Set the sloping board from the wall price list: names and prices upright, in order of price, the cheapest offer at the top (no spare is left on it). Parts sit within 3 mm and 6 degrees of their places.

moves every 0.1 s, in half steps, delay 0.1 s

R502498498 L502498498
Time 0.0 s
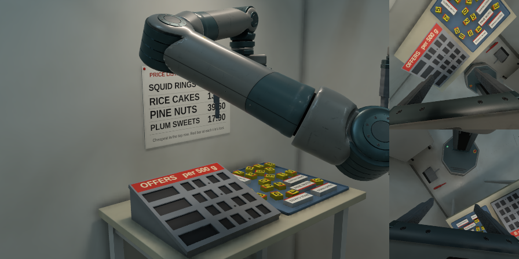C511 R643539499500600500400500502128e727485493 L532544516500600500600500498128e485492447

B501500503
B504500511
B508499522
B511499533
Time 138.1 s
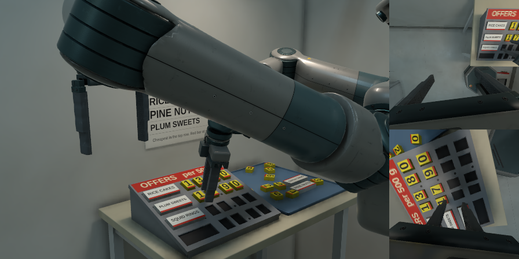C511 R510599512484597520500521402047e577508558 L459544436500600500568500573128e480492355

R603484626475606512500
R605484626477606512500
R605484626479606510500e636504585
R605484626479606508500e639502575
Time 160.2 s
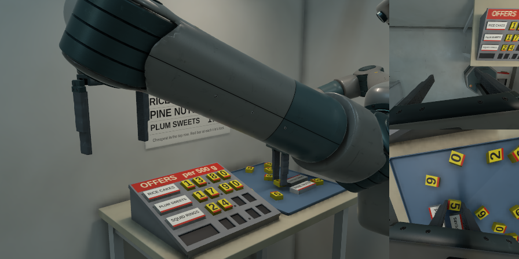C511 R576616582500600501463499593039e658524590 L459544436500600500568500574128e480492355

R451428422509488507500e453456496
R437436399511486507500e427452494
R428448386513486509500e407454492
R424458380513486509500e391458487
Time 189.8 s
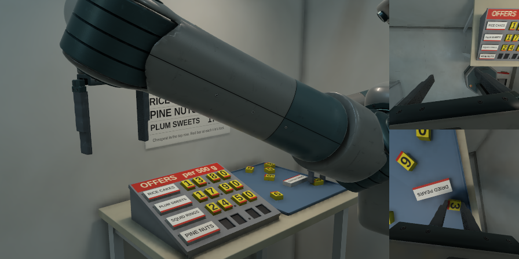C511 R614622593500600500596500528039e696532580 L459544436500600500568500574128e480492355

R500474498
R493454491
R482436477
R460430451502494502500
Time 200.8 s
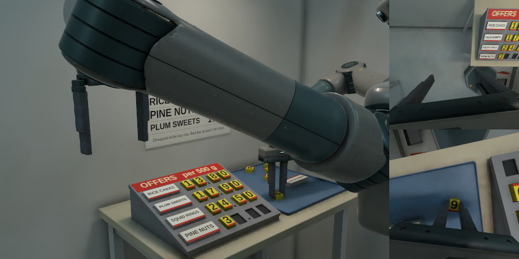C511 R569622560500600500405500468029e642522590 L459544436500600500568500574128e480492355

R502482498
R502464498500502500500e502476496
R497440492502520502500
R490422481504544504500
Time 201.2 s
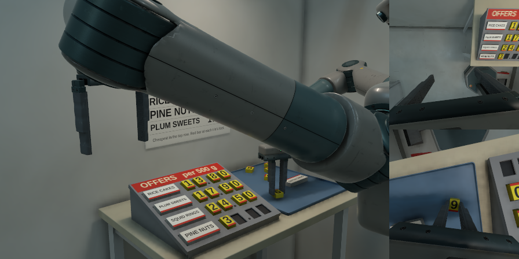C511 R569617559500600500405500470029e643519589 L459544436500600500568500574128e480492355

R477418460504572506500
R465424441507592509500e452446484
R458440425505606510500e430448480
R453456416505610514500e416454475
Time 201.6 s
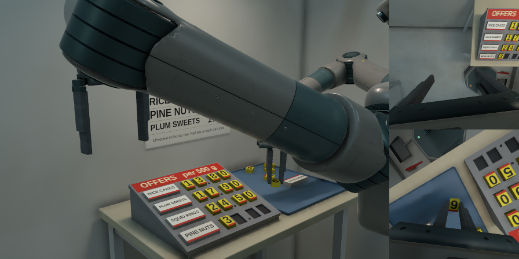C511 R564606552497600504401496513029e637511587 L459544436500600500568500574128e480492355

R450470410503612516500e405462472
R450480408501612516500e399470468
R448486408500612518500e393476463
R448490406500610520500e390480459
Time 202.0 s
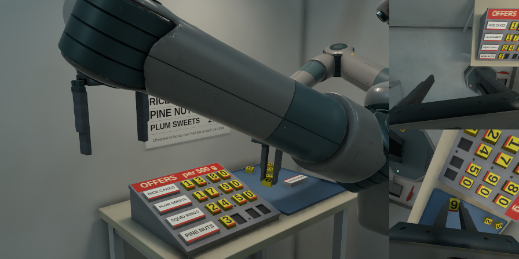C511 R556602538493599510426489566029e622505582 L459544436500600500568500574128e480492355

R448492406500610522500e388484453
R448494406498612524500e387486447
R446494404496614524500e387490443
R446496402494616527500e384494433
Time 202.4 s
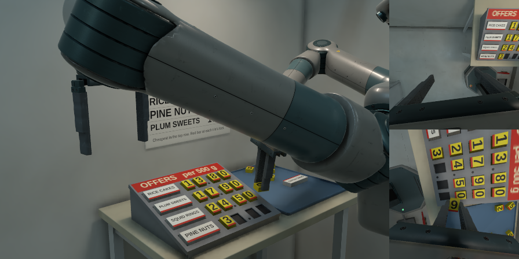C511 R547601524489598515478483596029e604502575 L459544436500600500568500574128e480492355

R443500400492616529500e384500428
R442508403493618531500
R440518405491618533500
R441532419491610533500
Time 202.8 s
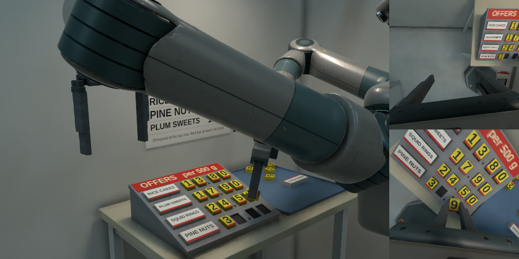C511 R538602509485597520541488590029e585503563 L459544436500600500568500574128e480492355

R451548444491596531500e417548443
R463556469494572525500
R477550490
R490536499
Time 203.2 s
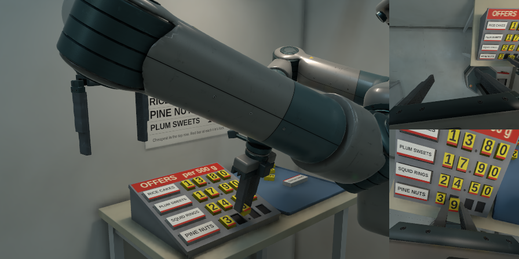C511 R531609502482595524575498566029e576508556 L459544436500600500568500574128e480492355

R496520502498508504500
hold
hold
hold
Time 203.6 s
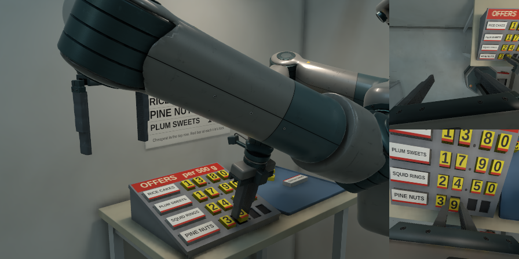C511 R530612502481595524579500562029e573512556 L459544436500600500568500573128e480492355

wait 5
R504498502
R502500506
R502504506
R501508506
R501512506
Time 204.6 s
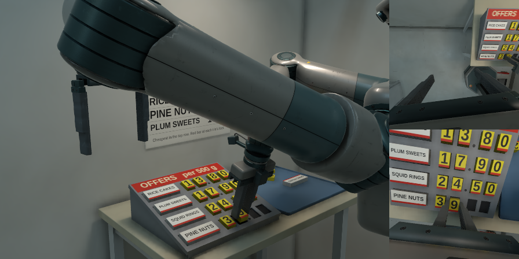C511 R530613503481595524579500561029e574513556 L459544436500600500568500574128e480492355

R498514504
R500514504
hold
hold
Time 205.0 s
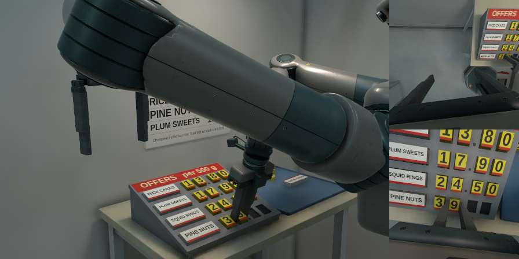C511 R529615503481595524579500561029e574514557 L459544436500600500568500574128e480492355

hold
R502498500500498502510
R502498500500498500507
hold
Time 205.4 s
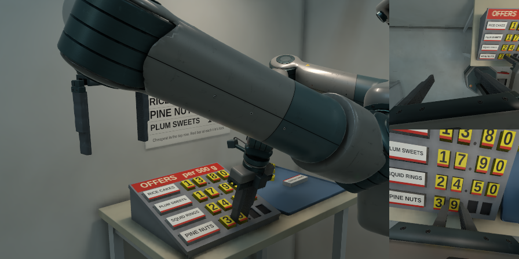C511 R529616503481595524578500562029e574515557 L459544436500600500568500574128e480492355

R502500500500500500500
hold
hold
R502498500
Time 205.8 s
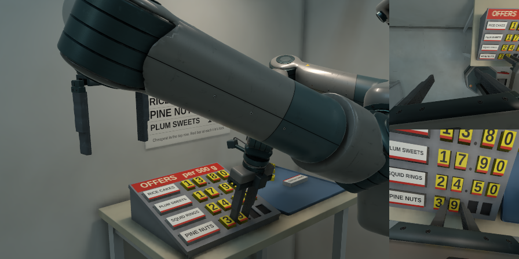C511 R529616503481595524578500562036e574515557 L459544436500600500568500574128e480492355

R504488498
R508472495
R516452503498504500500
R526436518496508500500e538456521
R540434551492516501500e572452550
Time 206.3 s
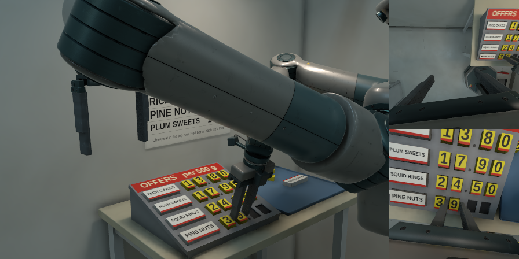C511 R530611503481595524579500561036e576511558 L459544436500600500568500574128e480492355

R550440588490522501500
R556456620488528501500
R560470639488530501500
R561480647486532499500e654506591
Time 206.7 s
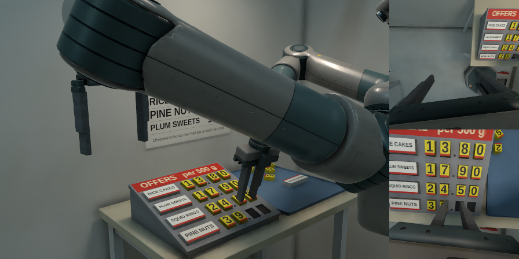C511 R536603514483596522584503553036e588506567 L459544436500600500568500574128e480492355

R559486650488532499500e655510581
R557490650488532499500e652514567
R559492650488532499500e647518556
R559492652488532499500
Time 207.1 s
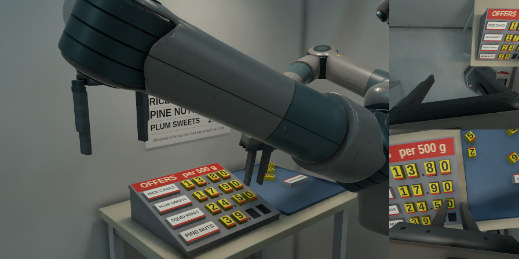C511 R546601540486598517593507536036e619508583 L459544436500600500568500574128e480492355

R559492652488532499500
R557492652490532497500
R557492652490532497500e608522519
R557492652490532497500e595520512
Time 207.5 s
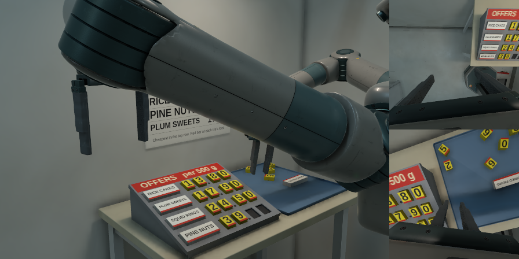C511 R555600563490599512598508519036e639512588 L459544436500600500568500574128e480492355

R559492652492532497500e581516507
R559496652492532497500
R557504650492534497500
R554524642492534495500
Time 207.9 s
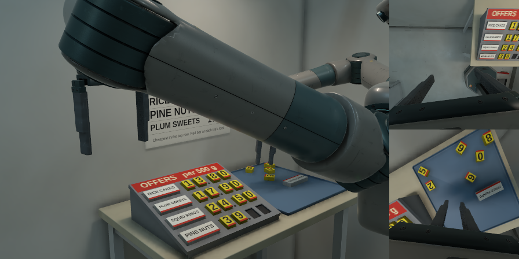C511 R563599587494600508600506501036e652515589 L459544436500600500568500574128e480492355

R549548628492534495500
R540568597492532495500
R527578562494532495500
R517574531494530495500
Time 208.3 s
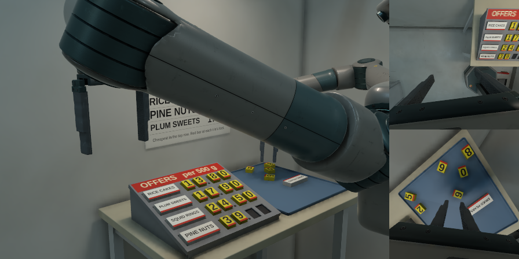C511 R570605605497600503599504485036e655520590 L459544436500600500568500574128e480492355

R509560511496526496500e476522504
R504538504498518496500
R502520500
hold
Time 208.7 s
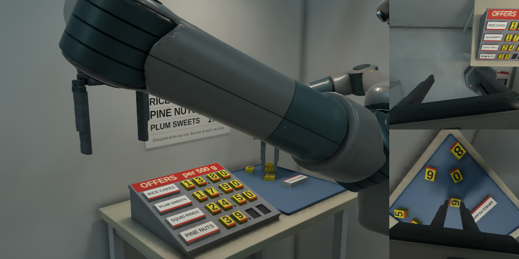C511 R572616609500600500596500470036e652524590 L459544436500600500568500573128e480492355

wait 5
R500498498
hold
hold
R502498498
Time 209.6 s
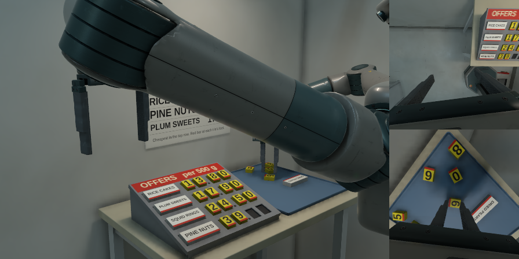C511 R572616608501600500595499469036e651524590 L459544436500600500568500574128e480492355

hold
hold
hold
R502498498500500502514
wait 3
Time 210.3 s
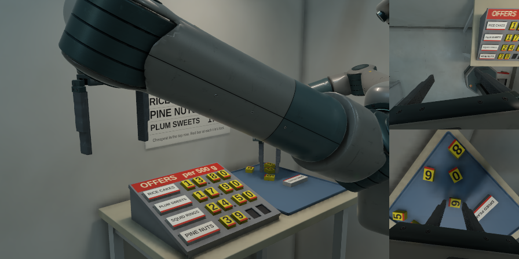C511 R572616608500600500595500469050e652524590 L459544436500600500568500574128e480492355

R502500500
R502512500
R504522500
R504530498
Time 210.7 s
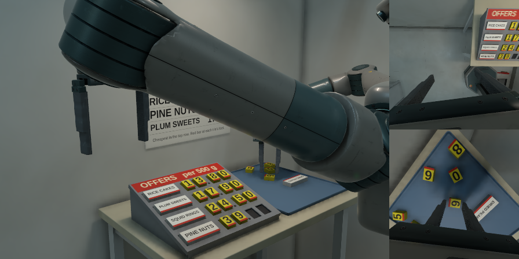C511 R572617608500600500595500469050e652524590 L459544436500600500568500574128e480492355

R504528498
hold
hold
hold
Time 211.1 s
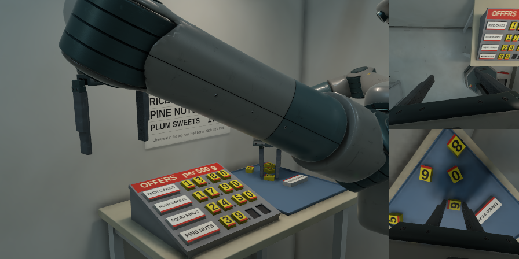C511 R572621608500600500595500469050e651527591 L459544436500600500568500574128e480492355

R502500500
hold
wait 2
R502498498500502500484
hold
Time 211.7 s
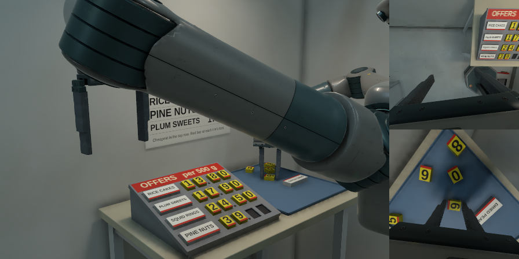C511 R572622608500600500595500469039e651527591 L459544436500600500568500574128e480492355

hold
R500498498500500500500
R500498500500500500494
R500488500
R502472500
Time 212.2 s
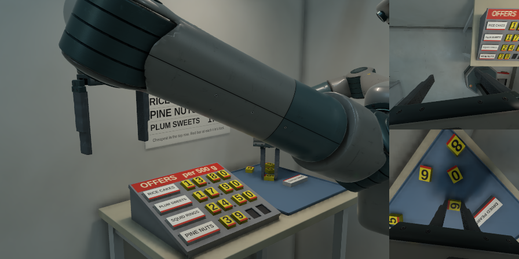C511 R572622608500600500595500469039e651527591 L459544436500600500568500574128e480492355

R499448492502488502500
R496424482502472502500
R490414455506448501500
R481414419508426503500
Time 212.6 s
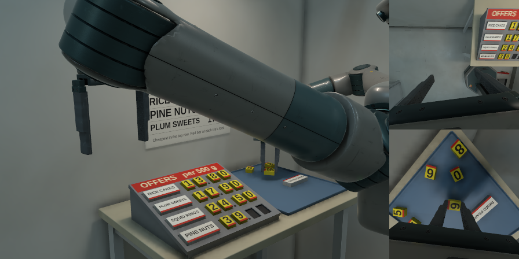C511 R571612606499600501598501480039e653523590 L459544436500600500568500574128e480492355

R472430386510410503500e498462494
R464448363512402503500e479462494
R461468351512398501500
R461480345514398501500
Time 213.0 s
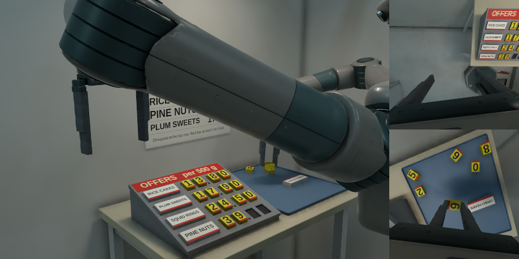C511 R566603587495600507595502530039e652517589 L459544436500600500568500574128e480492355

R461488343514398499500
R461492341516398499500e419472491
R461492341518398496500
R461492341518398495500
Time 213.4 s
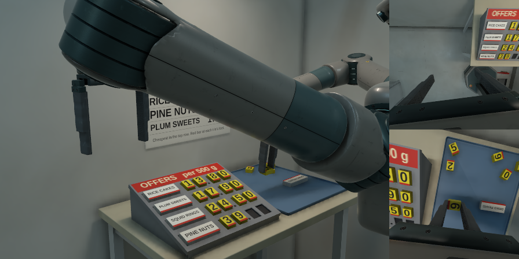C511 R560601566492599512570498571039e644514589 L459544436500600500568500574128e480492355

R461494341519398492500
R461494341519398492500e360468460
R461496341521398492500e349466446
R461498341521398490500e340466431
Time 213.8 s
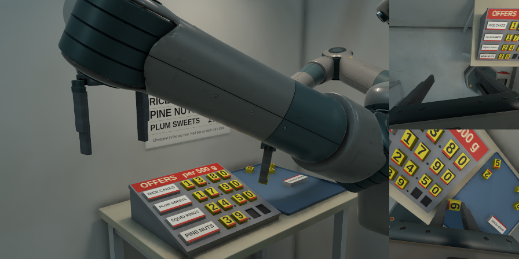C511 R552601539487598518516485598039e619507582 L459544436500600500568500574128e480492355

R459506347523400488500e337474421
R458520357525400486500e336486409
R460538387523410488500e361504417
R467554422521422488500
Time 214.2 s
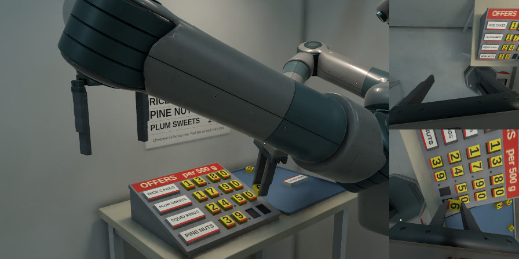C511 R546602518484596522468474591039e599504573 L459544436500600500568500574128e480492355

R477558460513444493500
R485552485
R492534499
R498520502
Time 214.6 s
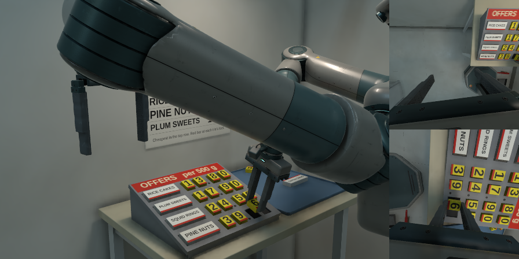C511 R542611511481595524442470576039e585509565 L459544436500600500568500574128e480492355

hold
hold
hold
hold
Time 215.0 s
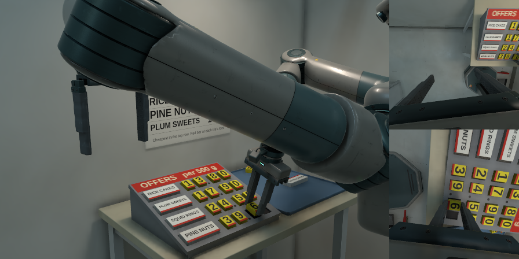C511 R541613512481595524442469575039e585510565 L459544436500600500568500574128e480492355

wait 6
R502502500
R502506500
R502510502
R500512502
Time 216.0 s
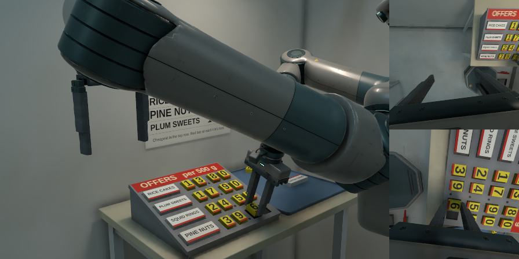C511 R541613512481595524442469575039e584511565 L459544436500600500568500574128e480492355

R500512504
R500514504
hold
R500506502
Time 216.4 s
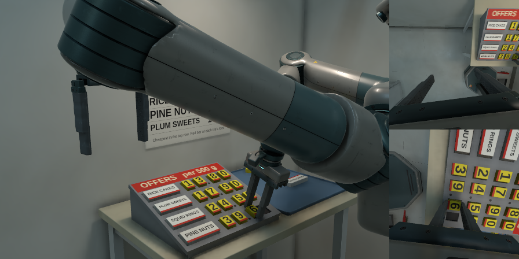C511 R541616512481595524442470575039e584513565 L459544436500600500568500574128e480492355

hold
hold
hold
R502500500500498502511
hold
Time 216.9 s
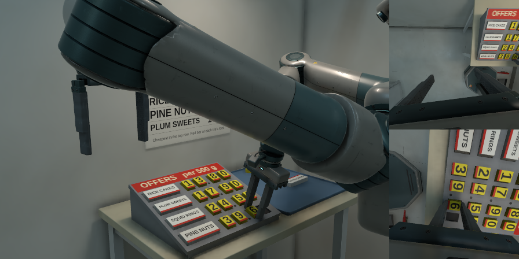C511 R541616512481595524441469575050e584513565 L459544436500600500568500574128e480492355

R502500500
R502498500500500500500
R504494500
R506480496
R511460493500506502500e506470496
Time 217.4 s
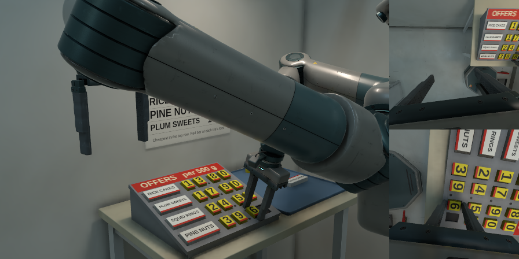C511 R541616512481595524441469575050e584512565 L459544436500600500568500574128e480492355

R520436498494522504500e524454502
R529422516489544507500e552450522
R539424557481570512500e597462552
R546440598477590516500e635484579
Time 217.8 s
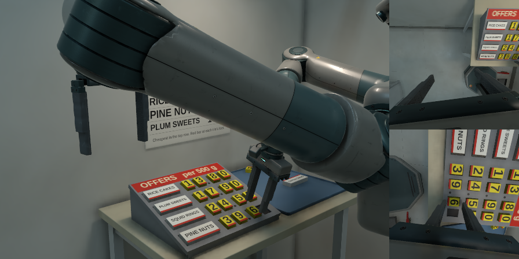C511 R544606513481595523453470583050e591505568 L459544436500600500568500574128e480492355

R549464634473602516500e662508591
R551486652473608516500e672528588
R548502663475612516500e669540576
R548510665475612514500e662546561
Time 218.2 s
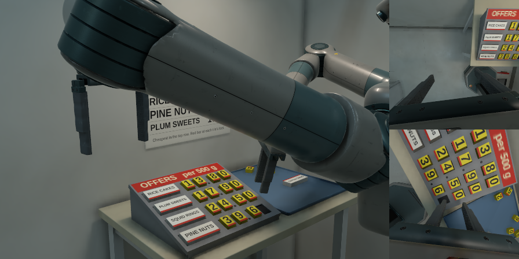C511 R551601533484597519505482598050e617507582 L459544436500600500568500573128e480492355

R546514667477612514500e653546547
R546514667479612512500e637544535
R546516667479614510500e620542524
R546516669481614510500e604536515
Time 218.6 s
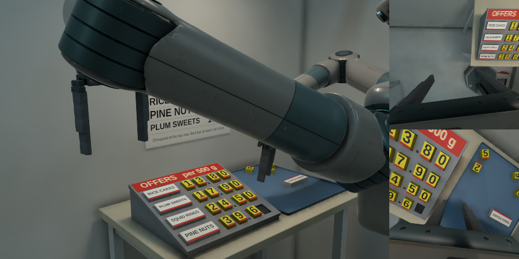C511 R557603558488598514562496579050e640514588 L459544436500600500568500574128e480492355

R546516669483614507500
R546514667483614507500
R544514667484614505500
R544514667484614505500
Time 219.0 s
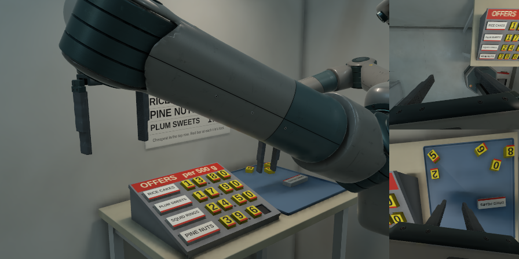C511 R564606584492599510596505528050e653520590 L459544436500600500568500574128e480492355

R544514667486614503500e518520502
R546516665488614501500
R543518655490614499500
R538522641490614499500
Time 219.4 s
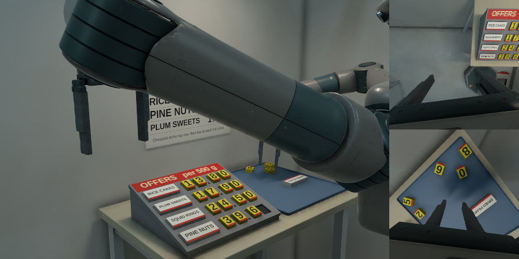C511 R571608610495600505594506467050e656523590 L459544436500600500568500574128e480492355

R532528618492614499500
R524532590492610497500
R517532557494596497500
R508528529496576496500
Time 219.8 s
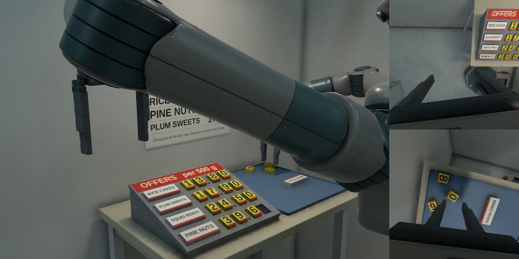C511 R576613629498600501558501418050e651527591 L459544436500600500568500574128e480492355

R505518510500548498500
R502510502
R502502500
hold
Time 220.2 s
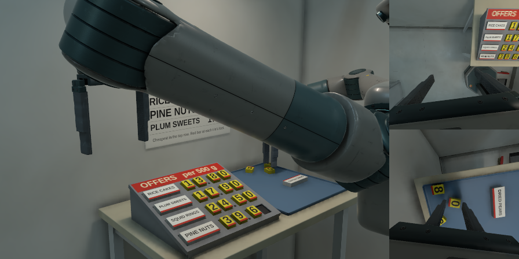C511 R577616631500600500534500406050e650528591 L459544436500600500568500574128e480492355

R502498498500500500500
hold
R500502498
R502512498
R502522496e488508501
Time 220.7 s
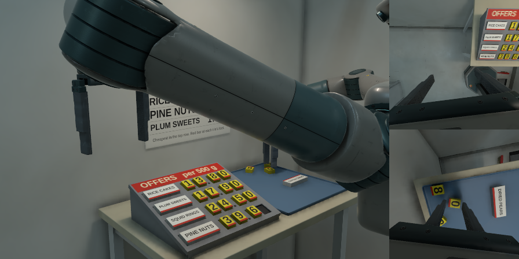C511 R577617631500600500534500406050e649528591 L459544436500600500568500574128e480492355

R502528498e486510501
R502526498
R502518498
hold
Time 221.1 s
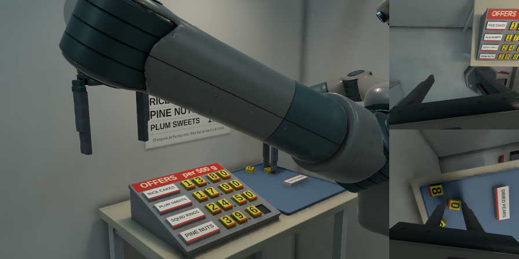C511 R577621631500600500534500406050e649529591 L459544436500600500568500574128e480492355

hold
hold
hold
R502498500500500500484
hold
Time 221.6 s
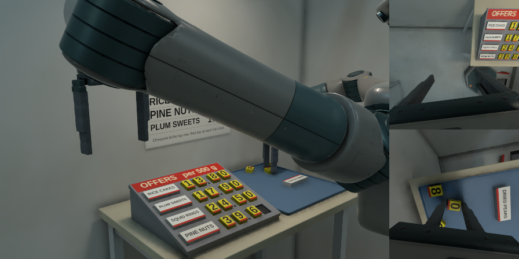C511 R577622631500600500534500406050e649530591 L459544436500600500568500574128e480492355

hold
hold
R500492498
R500478498500498500494
R500458496500492500500
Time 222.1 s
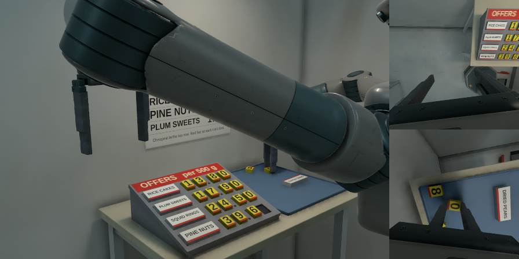C511 R577621631500600500534500406039e649530591 L459544436500600500568500574128e480492355

R499434486502474502500
R495418468504450502500
R488412433506420503500
R481420395508398503500
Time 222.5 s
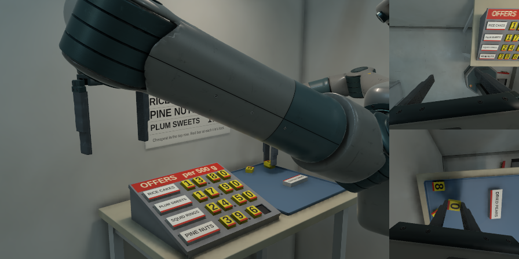C511 R576610627499600502553502416039e653525590 L459544436500600500568500574128e480492355

R477440365510384501500e536464493
R473460350512378501500e522470494
R470476340512374499500
R470488336514374497500
